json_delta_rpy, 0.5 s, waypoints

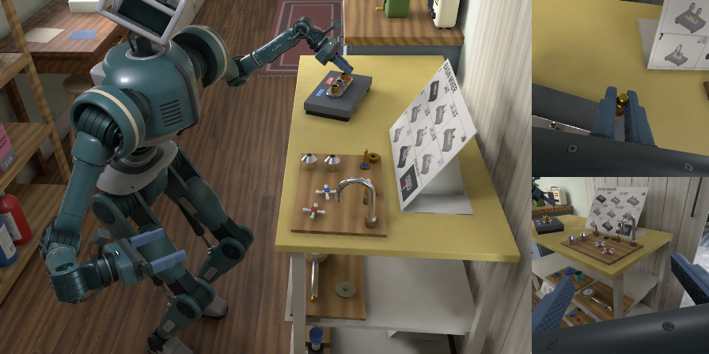R 333 -399 183, 52 85 -7, 84 -50 23, 110. L 409 565 171, 76 8 -64, 11 -99 1, 11. Base. Camera 899 -1010 952, -37 71 -60, 90 44 -5

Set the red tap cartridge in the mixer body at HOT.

{"left": {"position": {"x": -54.0, "y": 104.2, "z": -18.5}, "rotation": {"roll": 0.2, "pitch": 0.1, "yaw": 7.8}, "grip": 0.00}}
